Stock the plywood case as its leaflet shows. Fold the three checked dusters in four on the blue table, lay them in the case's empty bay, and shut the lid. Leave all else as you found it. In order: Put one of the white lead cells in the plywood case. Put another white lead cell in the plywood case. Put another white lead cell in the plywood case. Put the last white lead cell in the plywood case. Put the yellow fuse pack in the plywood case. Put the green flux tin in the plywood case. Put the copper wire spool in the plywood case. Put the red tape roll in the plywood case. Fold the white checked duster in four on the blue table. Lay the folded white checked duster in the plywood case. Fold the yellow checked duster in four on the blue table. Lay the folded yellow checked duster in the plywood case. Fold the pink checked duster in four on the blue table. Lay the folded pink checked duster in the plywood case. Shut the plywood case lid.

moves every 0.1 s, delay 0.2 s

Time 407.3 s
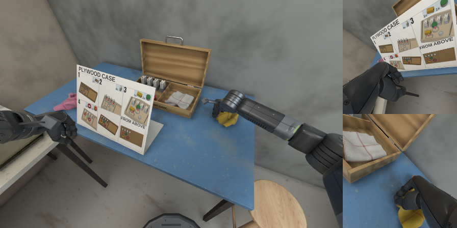C546 R560631377500600501516499599000t516540625i523546624m509550626r490541557l479541552e606578290 L415594316501600500509500400017t515469624i521437625m504437625r487437622l472435609e363549233 E500542

R499483498r500501499
R499483498r500501499e503491502
R499483498t502523491
R500486498
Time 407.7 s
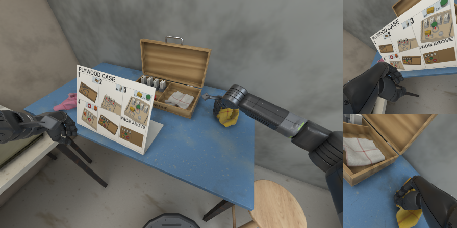C546 R559625376500600502516498599000t515540625i523545624m509550626r490542556l478542551e607576290 L415594316501600500509500400017t515469624i521437625m504437625r487437622l472435609e363549233 E500542

R500491498
hold
hold
hold
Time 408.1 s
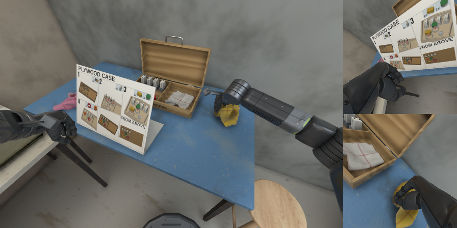C546 R559619376500600502516498599000t515540625i523545624m508550626r490543556l478542551e608573291 L415593316501600500509500400017t515469624i521437625m504437625r487437622l472435609e363549233 E500542

hold
R501487498503498500500
R501474497506497499500
R502464496508496499500
R501464495508496499500
R501465495507496500500
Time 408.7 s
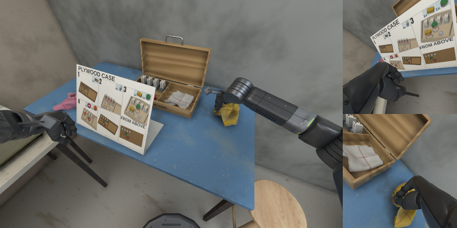C547 R559615375501600505514495599000t515540625i523545624m508550626r490543556l478542551e609571290 L415593316501600500509500400017t515469624i521437625m504437625r487437622l472435609e363549233 E500542

R500467496507496500500e510487494
R500466496507496500500
R498466495507495499500
R496466494506495500500
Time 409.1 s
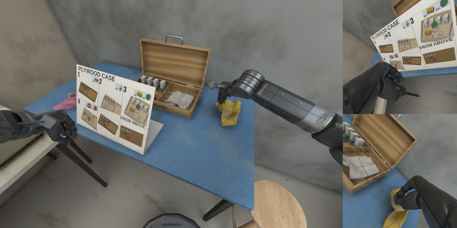C546 R559601374501599516509484598000t515540625i523545624m508550626r490543556l478542551e613567287 L415593316501600500509500400017t515469624i521437625m504437625r487437622l472435609e363549233 E500542

R494468494506495500500
R493468493506495500500
R491468493505494500500
R491468493505494501500
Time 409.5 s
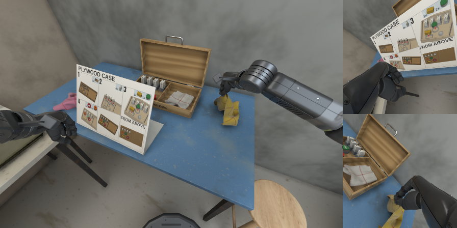C546 R557588373500597524502476597000t515540625i523545624m508550626r490543556l478542551e616563286 L415593316501600500509500400017t515469624i521437625m504437625r487437622l472435609e363549233 E500542

R491468493505495501500
R492468493506495501500e502488499
R491467493506495500500
R491468493506494500500
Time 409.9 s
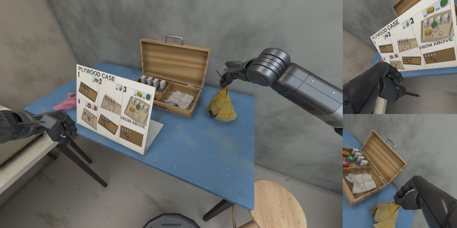C546 R554576370497595531495468595000t515540625i523545624m508550626r490543556l478542551e617560285 L415593316501600500509500400017t515469624i521437625m504437625r487437622l472435609e363549233 E500542

R490468493505494500500
R490469493505495501500
R489468493505495501500
R489470493504496501500
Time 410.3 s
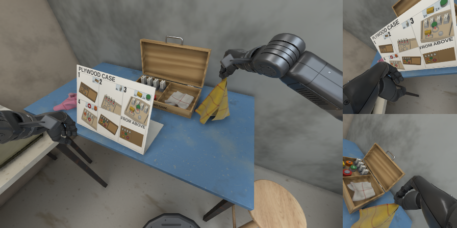C546 R550563368495592539488461591000t515540625i523545624m508550626r490543556l478542551e617556286 L415594316501600500509500400017t515469624i521437625m504437625r487437622l472435609e363549234 E500542

R488469492504496501500
R487470492504496501500
R486469492504496501500e496487505
R487470492504496501500e495486505
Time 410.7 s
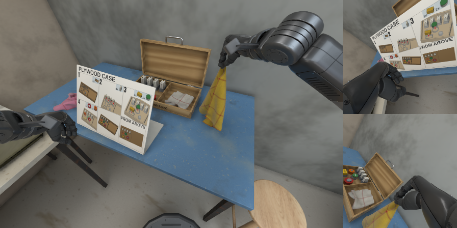C546 R545551366491590543483456588000t515540625i523545624m508550626r490543556l478542551e616552287 L415594316501600500509500400017t515469624i521437625m504437625r487437622l472435609e363549234 E500542

R488472493504496501500
R492481495
hold
hold
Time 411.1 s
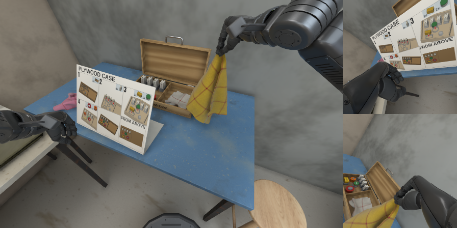C546 R539539363488587548479450584000t515540625i523545624m508550626r490543556l478542551e614547289 L415593316501600500509500400017t515469624i521437625m504437625r487437622l472435609e363549234 E500542

hold
hold
hold
hold
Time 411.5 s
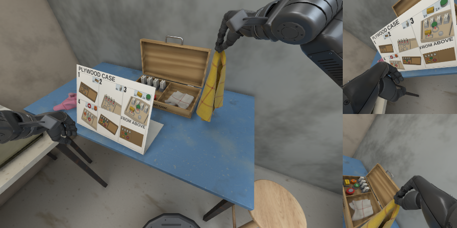C546 R538537362487587548478450584000t515540625i523545624m508550626r490543556l478542551e613547290 L415593316501600500509500400017t515469624i521437625m504437625r487437622l472435609e363549233 E500542

hold
hold
hold
hold
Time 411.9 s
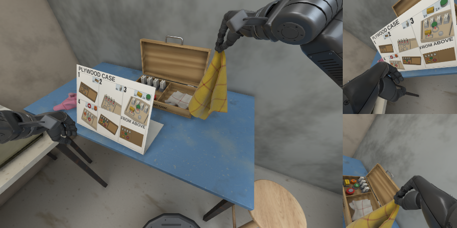C546 R538538362487587548478450584000t515540625i523545624m508550626r490543556l478542551e613547290 L415593316501600500509500400017t515469624i521437625m504437625r487437622l472435609e363549233 E500542

hold
hold
hold
hold
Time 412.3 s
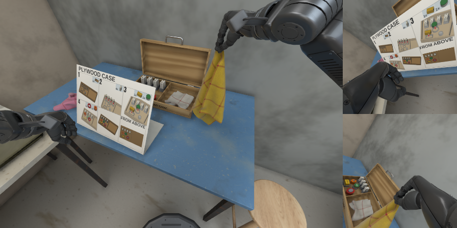C546 R538538362487587548478450584000t515540625i523545624m508550626r490543556l478542551e613547290 L415593316501600500509500400017t515469624i521437625m504437625r487437622l472435609e363549233 E500542

B499499498
B493494488
B482486471
B469477453
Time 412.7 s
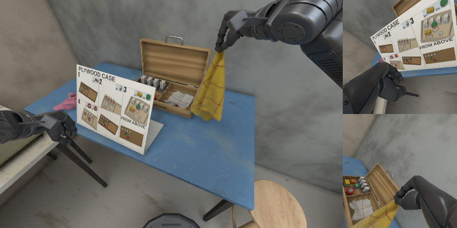C546 R538538362487587548478450584000t515540625i523545624m508550626r490543556l478542551e613547290 L415593316501600500509500400017t515469624i521437625m504437625r487437622l472435609e363549233 E500542

B461471440
B458470437
B460471439
B468477451
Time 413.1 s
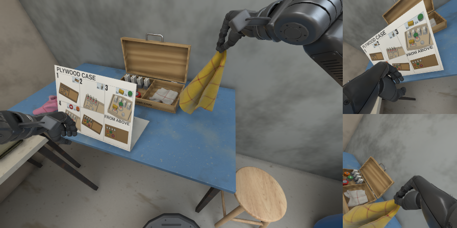C547 R539537361487587548478450584000t515540625i523545624m508550626r490543556l478542551e615546288 L416593315501600500508500400017t515469624i521437625m504437625r487437622l472435609e363549232 E500542

B479484467
hold
hold
hold
